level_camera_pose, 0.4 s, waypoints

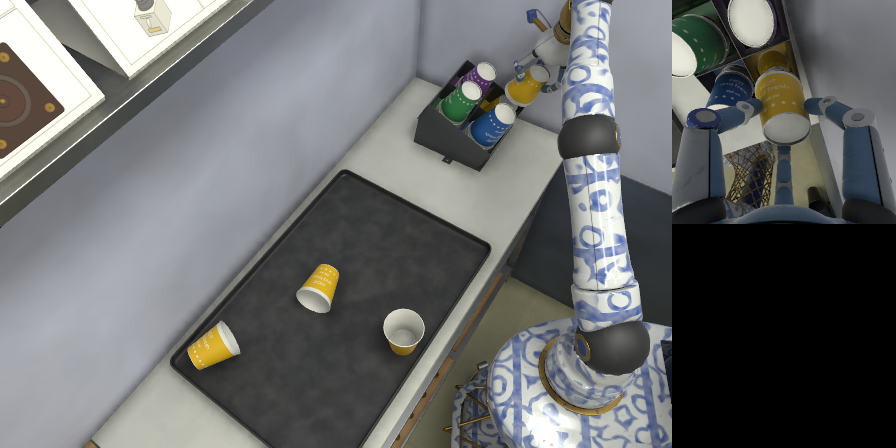R 406 881 987, -14 96 25, 99 12 10, 54, tips 0 -35 146, 30 17 146, -30 17 146. Base. Camera 1111, -6 83 56, 100 7 0
R601720497486596525599512510054t500500500i500500500m500500500 B500500500

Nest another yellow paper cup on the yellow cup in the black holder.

R599729499486596525599512509039t500501500i496499499m504499499
